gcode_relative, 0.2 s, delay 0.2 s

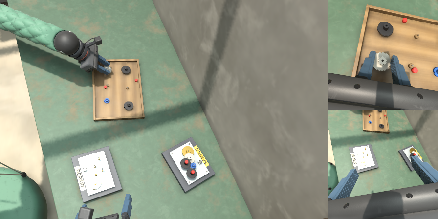R 501 -382 322, 49 56 -67, 87 -30 39, 110. L 756 157 37, 60 -31 -74, -45 -89 1, 32. Camera 461 -499 1143, 34 31 -89, 85 -50 15

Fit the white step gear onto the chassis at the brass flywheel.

T1 G91 G1 X0.1 Y0.1 Z0.0
T2 G91 G1 X0.0 Y0.2 Z0.0 A0.0 B0.0 C0.0 S0.4
